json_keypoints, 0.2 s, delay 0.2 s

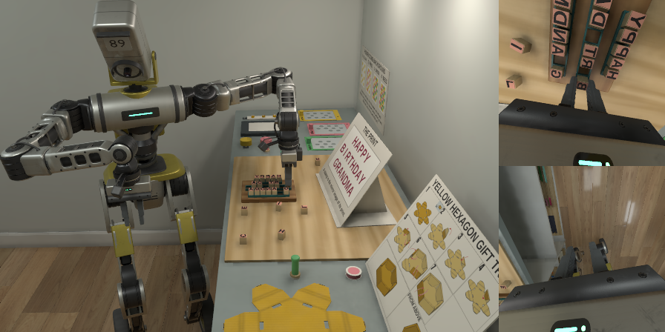R 445 -79 106, 0 0 -100, -15 -99 0, 28. L 286 437 56, 0 0 -100, -95 33 0, 19. Base. Camera 1612 -113 790, -86 27 -43, 31 95 -3
{"right": {"points": [444.4, -78.9, 225.5, 448.3, -54.8, 105.6, 441.2, -102.5, 105.5]}, "left": {"points": [286.1, 437.0, 176.0, 267.5, 443.8, 56.1, 304.7, 430.9, 56.0]}, "base": [0.0, 0.0, 0.000]}

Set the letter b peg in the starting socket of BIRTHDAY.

{"right": {"points": [444.3, -78.9, 225.5, 448.3, -54.8, 105.6, 441.1, -102.5, 105.5]}, "left": {"points": [285.9, 436.8, 169.2, 269.5, 442.6, 49.3, 302.1, 431.7, 49.2]}, "base": [-0.1, -0.1, 0.000]}
